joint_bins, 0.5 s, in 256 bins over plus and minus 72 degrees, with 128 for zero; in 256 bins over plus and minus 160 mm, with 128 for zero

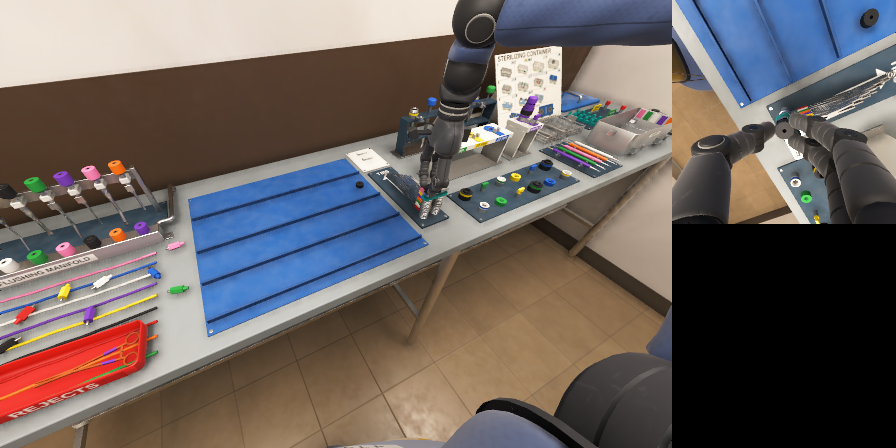R joints 133 58 -126 120 -81 19 163, 628 -404 121, 0 0 -100, 95 -30 0, 16, tips 0 -23 176, 15 16 178, -15 16 178. Torso joints 602. Base. Head -14 44. Camera 135 -27 537, 69 -17 -70, -24 -97 0

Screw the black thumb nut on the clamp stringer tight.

132 127 125 128 129 130 49 40 128 128 128 128 133 129 128 133 129 128 128 128 128 128 128
